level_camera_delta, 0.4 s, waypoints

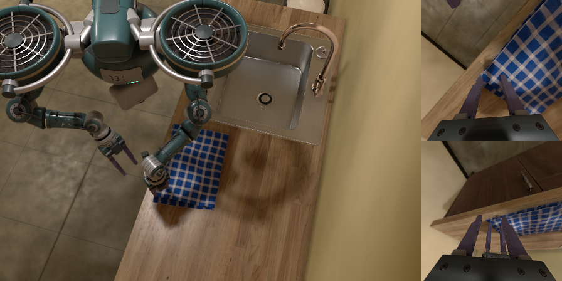R -297 1367 565, 37 87 -33, 67 0 74, 45. L -185 1424 497, 0 100 0, 83 0 55, 40. Camera 1458, 0 90 44, 100 0 0

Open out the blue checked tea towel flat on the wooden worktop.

L501519501500500500500
